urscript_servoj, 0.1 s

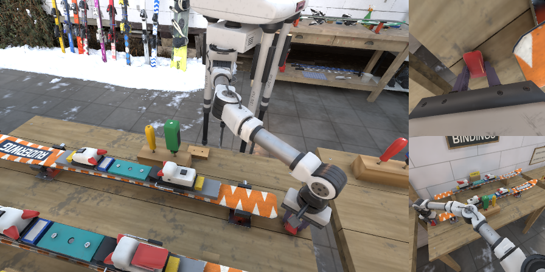R joints -28 94 -97 48 -83 88 76, 662 541 16, 0 0 -100, -1 -100 0, 35. Torso joints 604. Base. Camera 1037 445 604, -61 -41 -67, -58 82 3
servoj([-0.4904, 1.6449, -1.6847, 0.8422, -1.4435, 1.5357, 1.3337])
rq_move(174)
set_torso([0.604])
set_base([0.000, 0.000, 0.0000])

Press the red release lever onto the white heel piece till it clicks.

servoj([-0.4903, 1.6801, -1.6695, 0.8383, -1.4275, 1.5711, 1.3264])
rq_move(254)
